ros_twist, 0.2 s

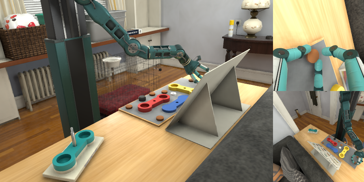R 499 478 33, 74 21 -64, 54 -75 38, 29, tips 0 -27 151, 15 8 148, -20 12 151. Base. Camera 1025 -680 490, -63 67 -38, 74 67 -5

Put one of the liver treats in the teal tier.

twist: {linear: {x: 0.011, y: -0.068, z: 0.117}, angular: {x: 0.00, y: 0.00, z: 0.00}}
gripper: {position: 0.013}
thumb: {thumb_x: 0.000, thumb_y: 0.000, thumb_z: 0.000}
index: {index_x: 0.000, index_y: 0.000, index_z: 0.000}
middle: {middle_x: 0.000, middle_y: 0.000, middle_z: 0.000}
cmd_vel: {linear: {x: 0.000, y: 0.000}, angular: {z: 0.00}}
